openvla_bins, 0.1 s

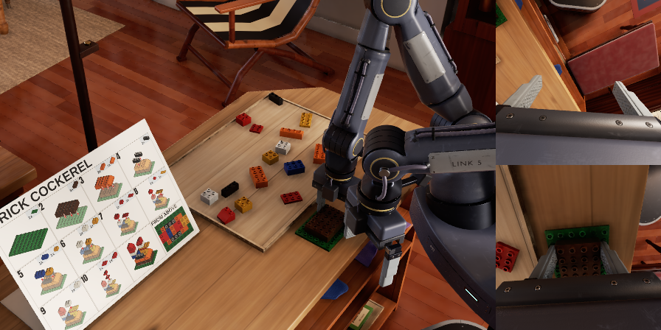R 208 118 1530, -1 77 64, 79 39 -46, 63. L 207 155 1100, -1 77 64, 38 59 -71, 110. Base. Camera 1084, 1 -77 -64

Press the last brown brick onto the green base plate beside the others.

128 128 128 128 128 128 172 128 128 128 128 128 128 255 128 128 128
